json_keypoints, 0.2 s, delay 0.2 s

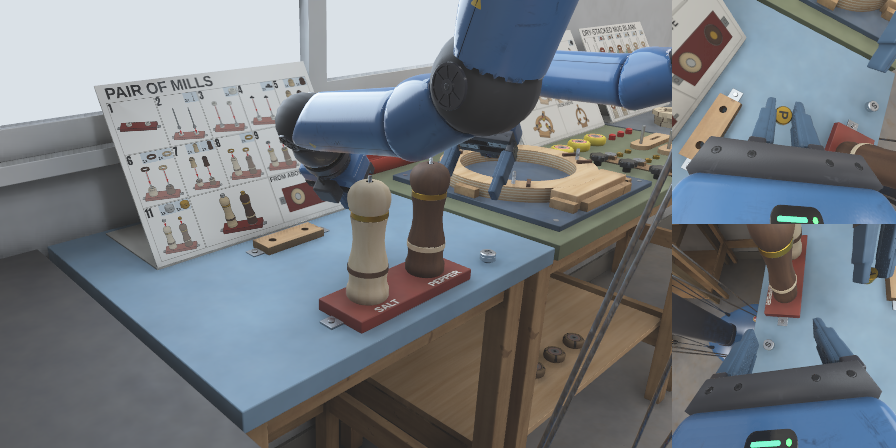R 417 -108 105, -17 69 -71, 97 24 0, 77. L 542 16 76, 22 -67 -71, -95 -31 0, 24. Base. Camera -141 687 422, 68 -63 -38, -67 -74 0
{"right": {"points": [437.6, -190.0, 189.7, 369.9, -119.3, 104.9, 464.4, -95.7, 105.0]}, "left": {"points": [515.8, 95.6, 161.5, 520.6, 8.9, 75.8, 562.8, 22.5, 75.8]}, "base": [0.0, 0.0, 0.000]}

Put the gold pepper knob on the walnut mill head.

{"right": {"points": [437.6, -190.3, 189.9, 370.0, -119.6, 105.1, 464.5, -96.0, 105.3]}, "left": {"points": [450.0, 84.0, 239.4, 479.8, 3.8, 153.5, 509.2, 22.1, 153.6]}, "base": [-0.1, 0.0, 0.000]}
